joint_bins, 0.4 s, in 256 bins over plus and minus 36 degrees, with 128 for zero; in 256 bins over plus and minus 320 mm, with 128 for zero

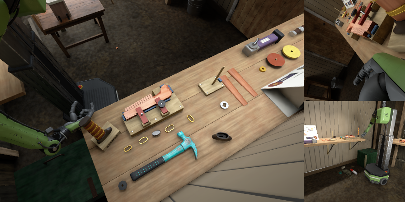R joints -55 56 71 71 134, 164 -382 912, 20 98 -5, 91 -20 -35, 35, tips 15 12 124, 15 81 125, 6 43 74, -10 40 66. Torso joints 784. Base. Camera 400 -778 1623, 10 42 -90, 97 -25 -1

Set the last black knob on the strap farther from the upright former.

115 143 67 161 142 94 128 128 128 128 128 128 128 128 128 128 128 128 129 128 128 128
